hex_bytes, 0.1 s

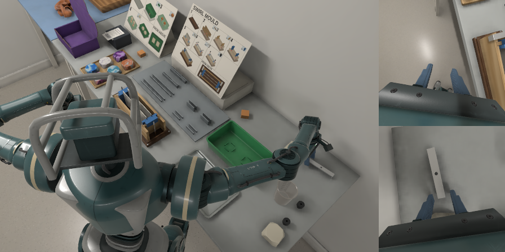R 539 1070 621, 25 94 -23, -67 0 -74, 40. L -494 941 786, -7 94 34, 98 0 18, 45. Base. Camera 1087, 0 80 60, 100 -1 0

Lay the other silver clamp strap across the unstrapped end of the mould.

800800800800800800FF480080080080080080096E800800800
